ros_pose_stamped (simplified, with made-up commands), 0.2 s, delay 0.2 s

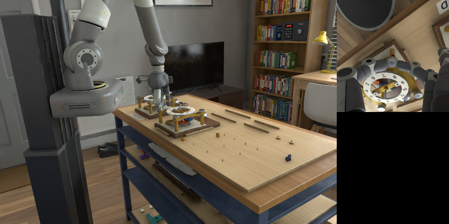R 306 258 108, 0 0 -100, 11 99 0, 17, tips 0 -23 159, 30 105 172, 0 18 160, -30 96 176. Base. Camera 357 -942 461, -1 95 -30, 100 -1 -5
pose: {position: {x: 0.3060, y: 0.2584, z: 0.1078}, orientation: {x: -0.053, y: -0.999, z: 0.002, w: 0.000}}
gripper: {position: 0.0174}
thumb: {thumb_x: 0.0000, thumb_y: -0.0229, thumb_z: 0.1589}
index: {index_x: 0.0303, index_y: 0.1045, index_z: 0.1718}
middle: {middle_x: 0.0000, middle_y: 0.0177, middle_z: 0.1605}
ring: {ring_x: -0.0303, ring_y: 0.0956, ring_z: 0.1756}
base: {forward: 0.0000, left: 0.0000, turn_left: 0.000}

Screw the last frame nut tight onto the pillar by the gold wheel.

pose: {position: {x: 0.3043, y: 0.2583, z: 0.1070}, orientation: {x: 0.351, y: -0.937, z: 0.002, w: -0.001}}
gripper: {position: 0.0255}
thumb: {thumb_x: 0.0000, thumb_y: -0.0269, thumb_z: 0.1589}
index: {index_x: 0.0303, index_y: 0.1074, index_z: 0.1702}
middle: {middle_x: 0.0000, middle_y: 0.0217, middle_z: 0.1605}
ring: {ring_x: -0.0303, ring_y: 0.0964, ring_z: 0.1757}
base: {forward: -0.0001, left: 0.0000, turn_left: 0.000}
